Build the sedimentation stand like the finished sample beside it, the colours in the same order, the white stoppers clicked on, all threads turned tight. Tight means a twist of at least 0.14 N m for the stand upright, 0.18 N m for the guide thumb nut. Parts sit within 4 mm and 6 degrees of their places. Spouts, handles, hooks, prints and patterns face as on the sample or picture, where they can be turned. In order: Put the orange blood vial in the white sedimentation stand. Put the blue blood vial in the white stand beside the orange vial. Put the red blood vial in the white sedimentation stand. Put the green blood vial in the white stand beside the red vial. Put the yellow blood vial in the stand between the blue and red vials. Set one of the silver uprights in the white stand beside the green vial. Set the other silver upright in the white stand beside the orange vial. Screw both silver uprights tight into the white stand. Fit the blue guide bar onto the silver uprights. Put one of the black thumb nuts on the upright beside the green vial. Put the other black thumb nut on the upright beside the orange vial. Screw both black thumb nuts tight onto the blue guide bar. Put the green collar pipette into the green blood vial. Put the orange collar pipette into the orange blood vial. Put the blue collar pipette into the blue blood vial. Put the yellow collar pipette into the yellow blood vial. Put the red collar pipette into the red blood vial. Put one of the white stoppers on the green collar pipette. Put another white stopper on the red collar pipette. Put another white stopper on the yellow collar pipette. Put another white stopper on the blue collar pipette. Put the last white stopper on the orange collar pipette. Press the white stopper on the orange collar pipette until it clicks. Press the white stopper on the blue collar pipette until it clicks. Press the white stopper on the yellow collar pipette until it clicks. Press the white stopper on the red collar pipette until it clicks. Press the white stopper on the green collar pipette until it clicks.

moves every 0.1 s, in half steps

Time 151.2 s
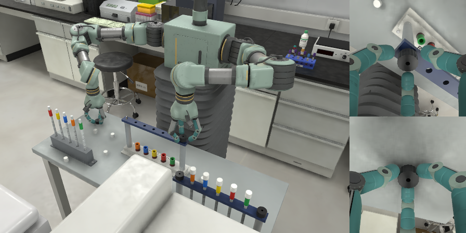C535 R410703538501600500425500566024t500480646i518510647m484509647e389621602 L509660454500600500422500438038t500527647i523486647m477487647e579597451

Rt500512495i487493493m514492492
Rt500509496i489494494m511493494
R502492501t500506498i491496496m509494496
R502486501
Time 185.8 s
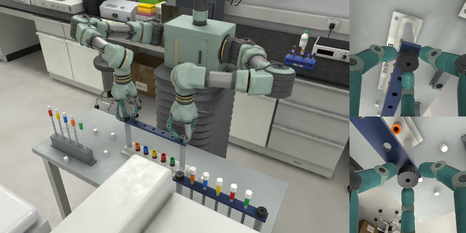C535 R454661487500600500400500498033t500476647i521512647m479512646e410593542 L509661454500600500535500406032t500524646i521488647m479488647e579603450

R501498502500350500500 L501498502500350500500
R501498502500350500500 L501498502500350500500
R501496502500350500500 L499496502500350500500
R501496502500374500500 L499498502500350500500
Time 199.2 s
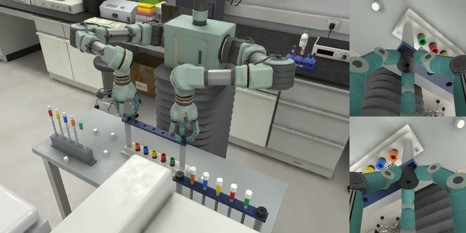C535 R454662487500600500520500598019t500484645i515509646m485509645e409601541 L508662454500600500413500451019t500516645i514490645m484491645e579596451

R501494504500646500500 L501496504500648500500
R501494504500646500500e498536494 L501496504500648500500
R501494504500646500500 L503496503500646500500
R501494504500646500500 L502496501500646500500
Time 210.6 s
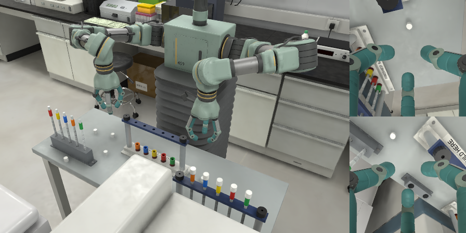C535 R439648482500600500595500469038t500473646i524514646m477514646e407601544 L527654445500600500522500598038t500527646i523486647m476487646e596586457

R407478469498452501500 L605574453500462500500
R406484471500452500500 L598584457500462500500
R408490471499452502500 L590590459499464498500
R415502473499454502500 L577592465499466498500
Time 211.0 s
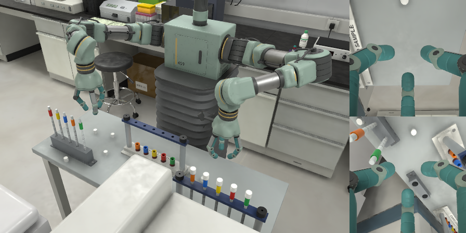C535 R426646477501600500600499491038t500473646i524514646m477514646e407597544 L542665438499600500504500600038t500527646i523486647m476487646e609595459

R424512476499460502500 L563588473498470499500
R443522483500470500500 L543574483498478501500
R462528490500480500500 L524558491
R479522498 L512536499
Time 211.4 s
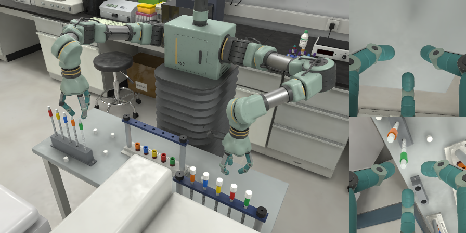C535 R414649473500600500599500513038t500473646i524514646m477514646e408597543 L552680433500600500488500599038t500527646i523486647m476487646e615602460

R490512501
hold
hold
hold
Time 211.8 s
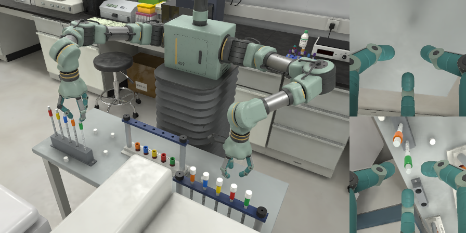C535 R413650472500600500599500515038t500473646i524514646m477514646e408598543 L552683433500600500487500599038t500527646i523486647m476487646e615604460

hold
hold
L499496502
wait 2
R501506504t500504500i496498500m504498500 L499496502
R501518504
R499534504i496498500 L499496502
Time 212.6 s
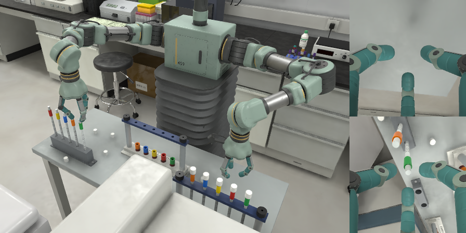C535 R413652472500600500599500515032t500477646i521512646m480512646e408599543 L552683433500600500487500599038t500527646i523486647m476487646e615604460

R499548504t500504500i496498500m504498500
R499548504t500505498i493496497m507496497
R501540504t500502500i498499500m502499500
R501526504t500506498i491495496m508495496
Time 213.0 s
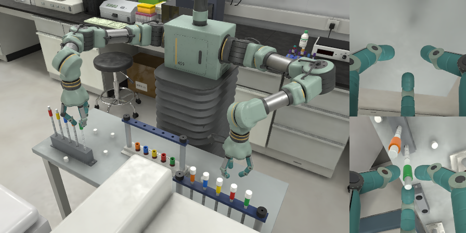C535 R413659472500600500599500515022t500481645i516509645m484509645e407604543 L552683433500600500487500599038t500527646i523486647m476487646e615604460

Rt500514494i482490490m517490490
Rt500502500i497498499m503498499
Rt500495503i507504504m493504504
R499498502t500493503i510505505m491505505
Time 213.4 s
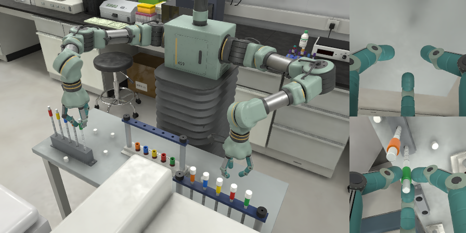C535 R413661472500600500599500515017t500482646i513508645m486508645e406605543 L552683433500600500487500599038t500527646i523486647m476487646e615604460

Rt500495502
Rt500498500i503501501m497501501
Rm500499500
Rt500501500i499500500m501500500
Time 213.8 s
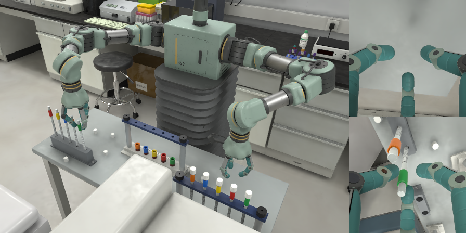C535 R413661472500600500599500515026t500479646i518510647m482510647e406605543 L552683433500600500487500599038t500527646i523486647m476487646e615604460

Rm501500500
R500496500
R497498497
R496498493
R496498495
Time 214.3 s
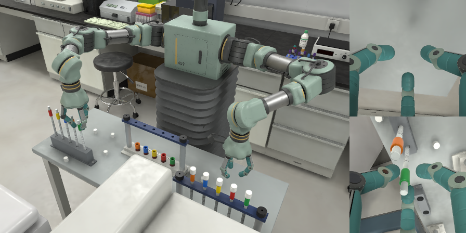C535 R413661471500600500599500515025t500480647i518510647m483510647e407605542 L552683433500600500487500599038t500527646i523486647m476487646e615604460

hold
hold
hold
Rt500503500i496498500m503498500
Rt500505500i495497500m505497500
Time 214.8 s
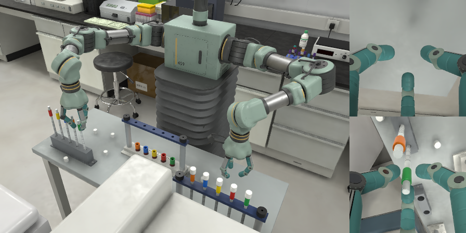C535 R413661471500600500599500515022t500482647i516510647m484509647e407605542 L552683433500600500487500599038t500527646i523486647m476487646e615604460

Rt500505500i495497500
Rt500505500i494497500m505497500
Rt500505500i494497500m505497500
Rt500505500i494497499m505497500
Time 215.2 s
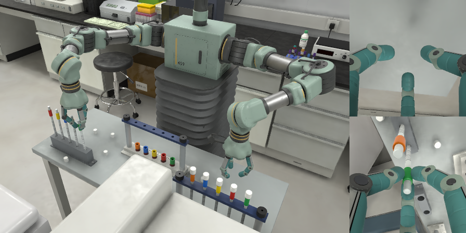C535 R413661471500600500599500515011t500487647i511507648m488507648e407605542 L552683433500600500487500599038t500527646i523486647m476487646e615604460

Rt500501499i497498498m502499498
Rt500504498i493496496m507496496
Rt500507495i489494493m511494493
Rt500509495i488493493m512493493
hold
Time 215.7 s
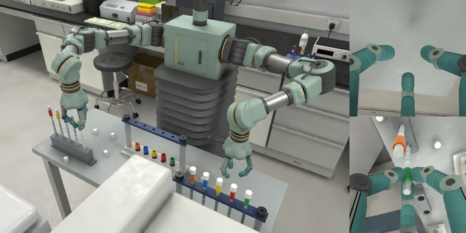C535 R413661471500600500599500515008t500488646i510506647m489506647e407605542 L552683433500600500487500599038t500527646i523486647m476487646e615604460

R501492504
R501482504
R499462504
R501438504
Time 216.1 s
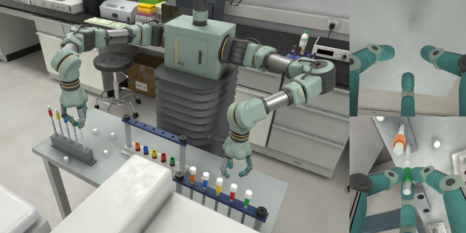C535 R413658471500600500599500515008t500488646i510506647m489506647e408603542 L552683433500600500487500599038t500527646i523486647m476487646e615604460

R503408503
R509380502
R529368500
R553368497
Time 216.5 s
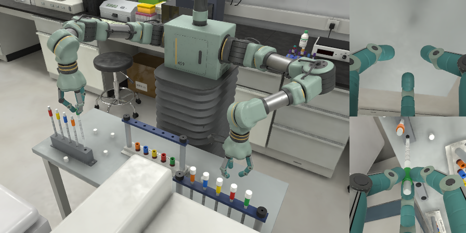C535 R415640471500600500599500515008t500488646i510506647m489506647e411593541 L552683433500600500487500599038t500527646i523486647m476487646e615604460

R583382492498500501500
R603396489
R619412486
R627422486
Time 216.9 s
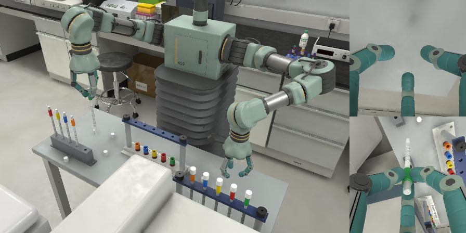C535 R430624468500600499599501515008t500488646i510506647m489506647e418582538 L552683433500600500487500599038t500527646i523486647m476487646e615604460

R633432486498500501500e567464458
R635440485e571470456
R638448487e576474453
R640452486
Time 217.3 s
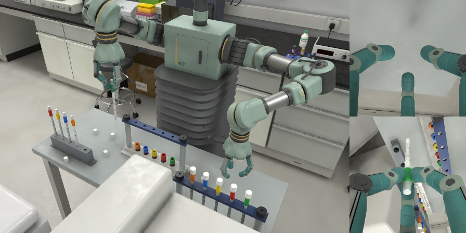C535 R452615466499600498599501515008t500488646i510506647m489506647e429576532 L552683433500600500487500599038t500527646i523486647m476487646e615604460

R642458486
R644462485498500501500
R646468484
R647474484
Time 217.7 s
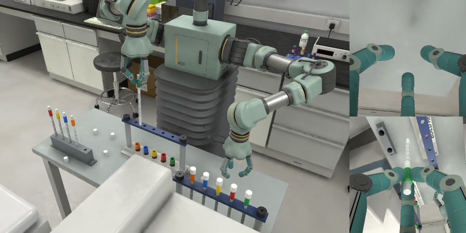C535 R474610463498600498599502515008t500488646i510506647m489506647e443572526 L552683433500600500487500599038t500527646i523486647m476487646e615604460

R647486484
R644496485
R616510489
R581518493
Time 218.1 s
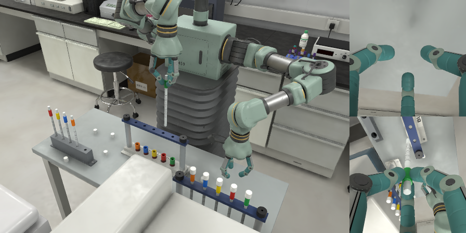C535 R494609460498600498599502515008t500488646i510506647m489506647e460571520 L552683433500600500487500599038t500527646i523486647m476487646e615604460

R543518498
hold
hold
hold
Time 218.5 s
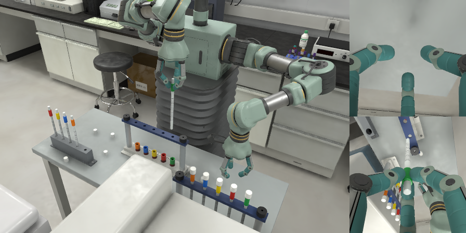C535 R499612459499600498599502515008t500488646i510506647m489506647e463573518 L552683433500600500487500599038t500527646i523486647m476487646e615604460

hold
hold
hold
hold
R496498507
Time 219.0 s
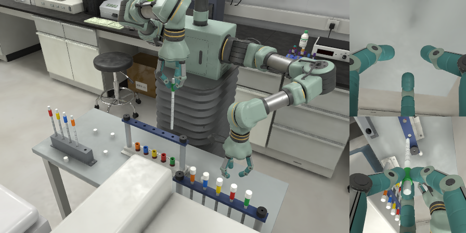C535 R499612459499600498599502515008t500488646i510506647m489506647e463573518 L552683433500600500487500599038t500527646i523486647m476487646e615604460

hold
hold
hold
hold
R501508504
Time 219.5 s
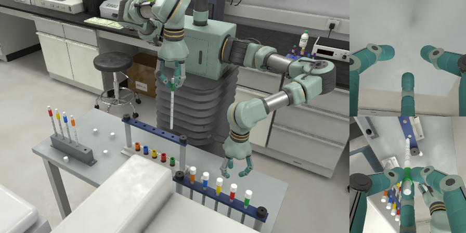C535 R499612460499600498599502515008t500488646i510506647m489506647e462573518 L552683433500600500487500599038t500527646i523486647m476487646e615604460

R501518504501500498500
R501528504
R501534504
R501536504m511492493
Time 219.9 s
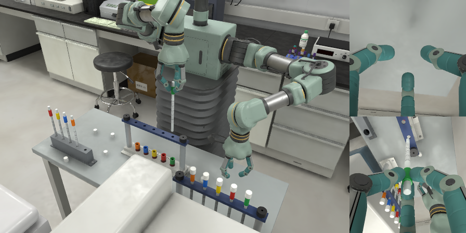C535 R499615460500600498599501515008t500488646i510506647m489506647e461575517 L552683433500600500487500599038t500527646i523486647m476487646e615604460

R499532504
R499522504
hold
hold
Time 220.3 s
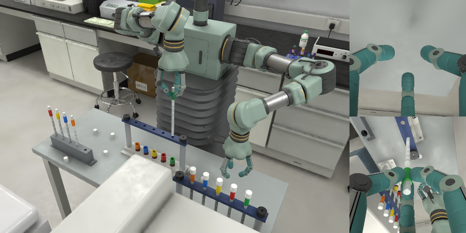C535 R499620460500600498599501515008t500488646i510506647m489506646e459578516 L552683433500600500487500599038t500527646i523486647m476487646e615604460

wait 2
R500500506
hold
R500502506
R500504506
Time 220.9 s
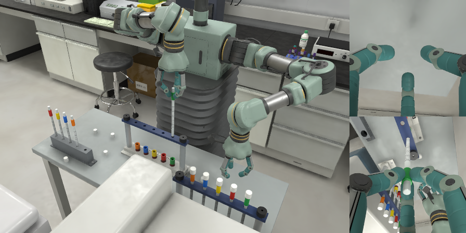C535 R499620460500600498599501515008t500488646i510506647m489506646e458578516 L552683433500600500487500599038t500527646i523486647m476487646e615604460

R499508504
R499512504
hold
Ri490493494m511493494
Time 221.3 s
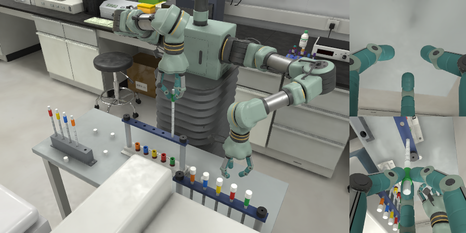C535 R499622460500600498599501514008t500488646i510506647m489506646e458579516 L552683433500600500487500599038t500527646i523486647m476487646e615604460

R499500504
hold
hold
R499522504e497526488
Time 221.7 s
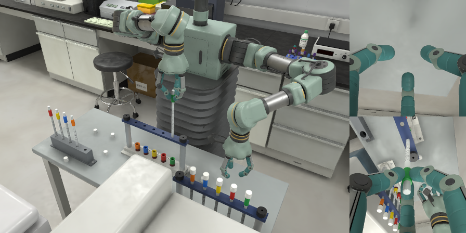C535 R499622460500600498599501514008t500487646i510505647m489506646e457580516 L552683433500600500487500599038t500527646i523486647m476487646e615604460

R499548504
R499582504
R499604502
R499610504
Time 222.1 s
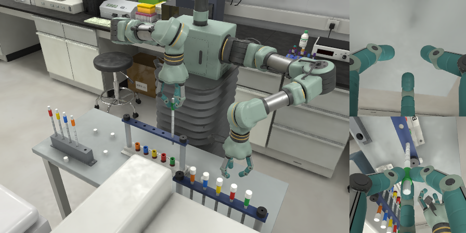C535 R499633460500600498599501515008t500487646i510505647m489506646e454588513 L552683433500600500487500599038t500527646i523486647m476487646e615604460

R499604504
R499588504
R501572504
R501560504
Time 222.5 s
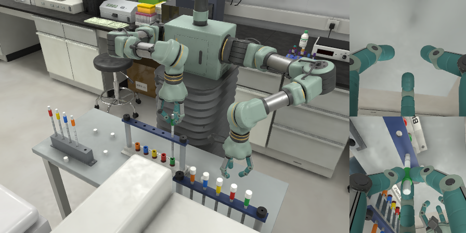C535 R499648460500600498599501514008t500487646i510505647m489506646e451598511 L552683433500600500487500599038t500527646i523486647m476487646e615604460

R501552504
R499544504
R499532504
R499520504
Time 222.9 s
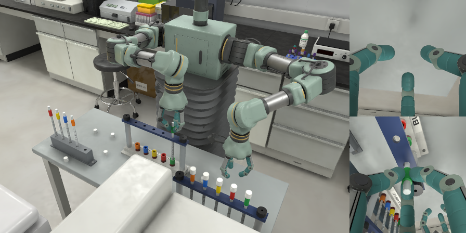C535 R500656460500600498599501515008t500487646i510505647m489506646e450604511 L552683433500600500487500599038t500527646i523486647m476487646e615604460

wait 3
Rt500504498i495497497m506496497
Rt500501500i499500500m501500500
Rt500499500i501501500m499501500
Rt500497500i502501500m497501500
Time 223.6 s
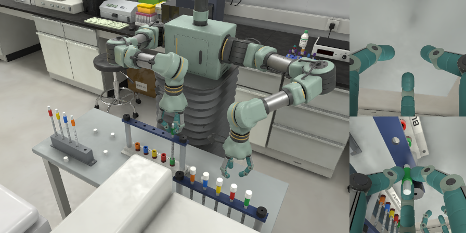C535 R500657460500600498599501515011t500486647i511506647m488507647e450604511 L552683433500600500487500599038t500527646i523486647m476487646e615604460

Rt500496500i503502500m497502500
Rt500494500i507504500m495503500
Rt500496500
Ri504502500
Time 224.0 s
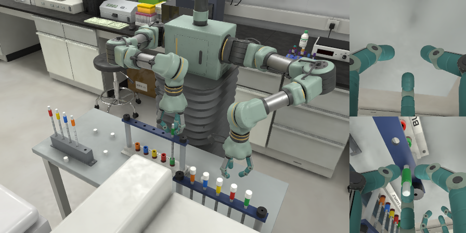C535 R500657460500600498599501515023t500481647i517509647m484509647e450605511 L552683433500600500487500599038t500527646i523486647m476487646e615604460

hold
hold
R499486502
R499466502
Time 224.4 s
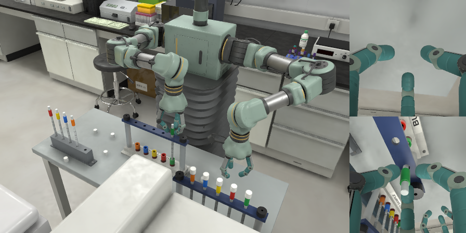C535 R499657460500600498599501515024t500480646i517510647m483510647e450604511 L552683433500600500487500599038t500527646i523486647m476487646e615604460

R495432504
R485398506
R462382513
R428388519
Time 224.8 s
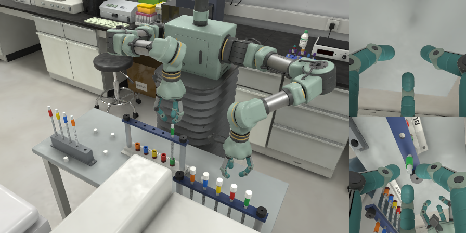C535 R497642461499600498599501515024t500480646i517510647m483510647e450595512 L552683433500600500487500599038t500527646i523486647m476487646e615604460

R395410525e440446543
R371438529502498499500e421466550
R357462531e411484553
R353482533
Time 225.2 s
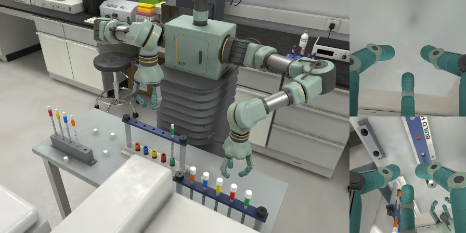C535 R477633464500600499599500515024t500480646i517510647m483510647e438588520 L552683433500600500487500599038t500527646i523486647m476487646e615604460

R351496533
R351508533
R351516533
R351522533
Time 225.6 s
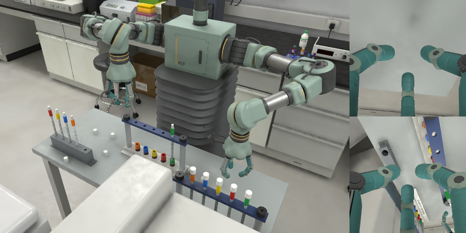C535 R454634469500600499599500515024t500480646i517510647m483510647e424588530 L552683433500600500487500599038t500527646i523486647m476487646e615603460

R351528533
R351532533
R353536533
R355538532
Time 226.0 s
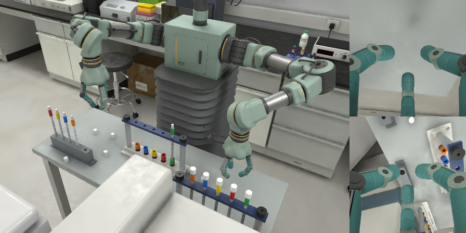C535 R431639473500600499599500515024t500480646i517510647m483510647e413591540 L552683433500600500487500599038t500527646i523486647m476487646e615603460

R357544531
R357550531
R375552528
R405546524
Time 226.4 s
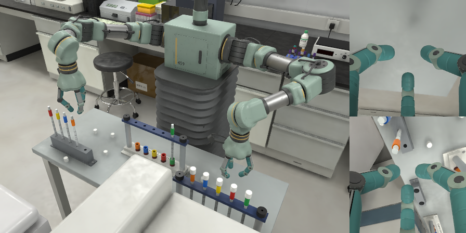C535 R409647477500600499599500515024t500480646i517510647m483510647e406596547 L552683433500600500487500599038t500527646i523486647m476487646e615604460

R442532515
R472518510
hold
hold
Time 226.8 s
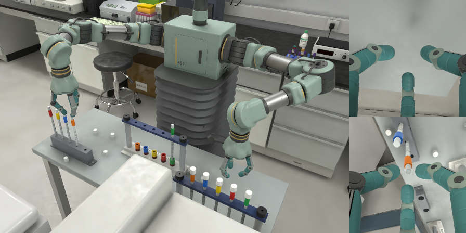C535 R404650478500600499599500515024t500480646i517510647m483510647e404598549 L552683433500600500487500599038t500527646i523486647m476487646e615604460

hold
R501498502502502499500
hold
R501514502
R501540504500500500500
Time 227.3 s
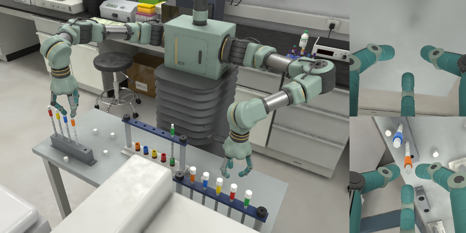C535 R404651478500600500599500515024t500480646i517510647m483510647e404599549 L552683433500600500487500599038t500527646i523486647m476487646e615604460

R501558504
R499556504
R499540504
hold
